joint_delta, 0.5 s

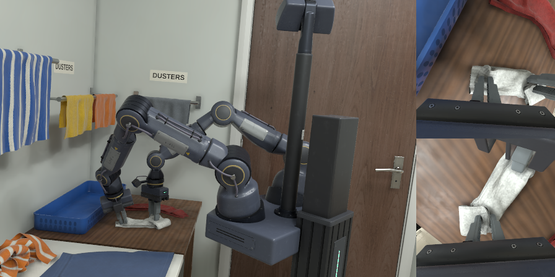R joints -42 79 -2 63 -13 54 -41, 442 187 32, -5 0 -100, 100 4 -5, 18. L joints 39 51 20 91 -12 35 -47, 502 289 21, 14 -42 -90, -50 -81 30, 6. Torso joints 539. Base. Camera -678 1130 552, 67 -73 -13, -73 -68 8

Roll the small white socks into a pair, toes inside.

R488483488509489488511500 L500502498499499499501502 B500500500
